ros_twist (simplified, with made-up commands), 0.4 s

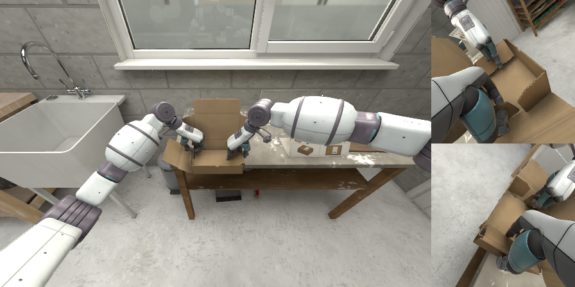R 719 -125 824, 13 -31 -94, 5 95 -30, 23, tips 21 47 153, 21 126 154, 9 54 93. L 763 103 810, 9 0 -100, 1 100 0, 0, tips 25 -45 133, 28 -63 135, 9 -56 78. Base. Head 0 43. Camera 230 0 1360, 73 0 -68, 0 -100 0

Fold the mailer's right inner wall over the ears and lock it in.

right_twist: {linear: {x: -0.001, y: -0.001, z: -0.001}, angular: {x: 0.00, y: 0.00, z: 0.00}}
right_gripper: {position: 0.000}
right_thumb: {thumb_x: 0.007, thumb_y: 0.046, thumb_z: -0.019}
right_index: {index_x: 0.001, index_y: -0.066, index_z: 0.014}
right_middle: {middle_x: 0.000, middle_y: 0.000, middle_z: -0.010}
left_twist: {linear: {x: 0.000, y: 0.000, z: 0.000}, angular: {x: 0.00, y: 0.00, z: 0.00}}
left_gripper: {position: 0.000}
left_thumb: {thumb_x: 0.000, thumb_y: 0.000, thumb_z: 0.000}
left_index: {index_x: 0.000, index_y: 0.000, index_z: 0.000}
left_middle: {middle_x: 0.000, middle_y: 0.000, middle_z: 0.000}
cmd_vel: {linear: {x: 0.000, y: 0.000}, angular: {z: 0.000}}
head: {pan: 0.00, tilt: 0.00}
